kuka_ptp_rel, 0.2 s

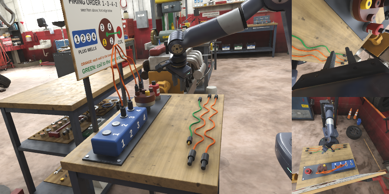R joints 11 30 76 -29 68 -45, 531 -197 943, 4 -47 -88, 69 -63 37, 34. Torso joints 377. Camera 488 740 1221, 20 -93 -32, -98 -17 -10

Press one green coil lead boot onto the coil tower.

PTP_REL {A1 1.64, A2 0.72, A3 2.02, A4 -4.34, A5 0.09, A6 -8.65}
